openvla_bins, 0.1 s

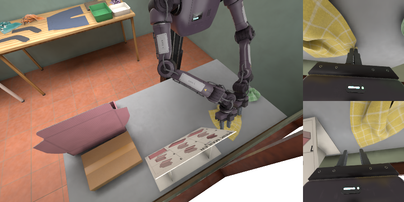R 447 159 839, 22 85 48, 92 -34 18, 37. L 604 83 954, 29 81 51, 83 -48 28, 2. Base. Camera 885, -4 -56 -83

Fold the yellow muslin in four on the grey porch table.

128 128 128 128 128 128 86 128 127 128 128 128 128 0 128 128 128
